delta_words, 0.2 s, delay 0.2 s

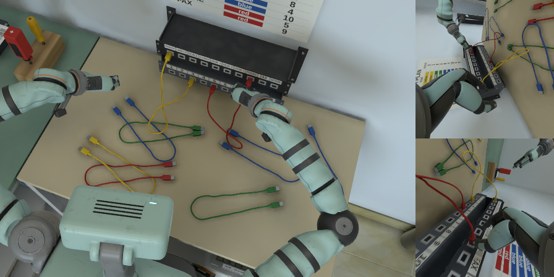R 142 999 624, 26 59 77, -94 -1 33, 14, tips 14 21 104, 13 58 105, 5 37 57. L -243 974 626, 1 74 67, -100 0 0, 13, tips 13 -21 104, 13 -58 105, 6 -36 62. Base. Camera 1219, 3 91 42, 100 -3 0

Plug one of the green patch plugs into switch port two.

R right 18 down 9 near 43 tipnear 10 cw 3 tipleft 3 close 1t499500500i500500500m500500504 L right 0 close 1t500500500i500500500m500500500
